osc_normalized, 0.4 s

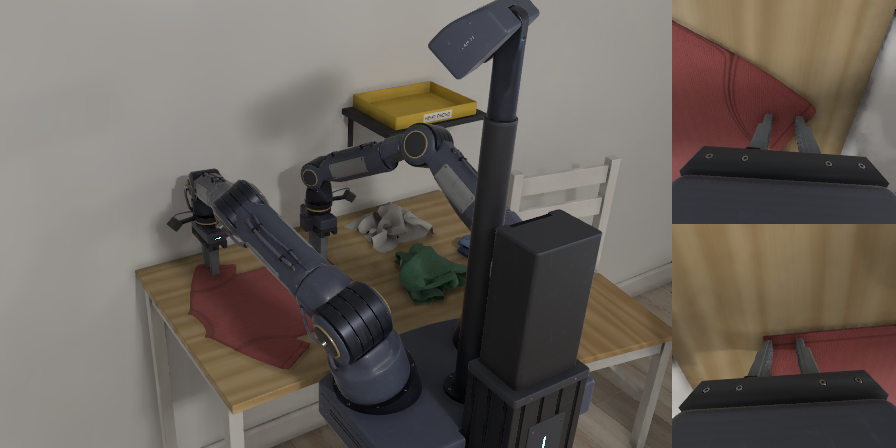R 616 -41 18, 0 0 -100, -100 -1 0, 32. L 683 224 18, 0 0 -100, 100 2 0, 32. Base. Camera -842 782 985, 76 -45 -47, -51 -86 2

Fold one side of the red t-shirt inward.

[-0.005, -0.002, -0.036, 0.000, 0.000, 0.000, 0.42, -0.003, -0.005, -0.034, 0.000, 0.000, 0.000, 0.42, 0.000, 0.000, 0.000]
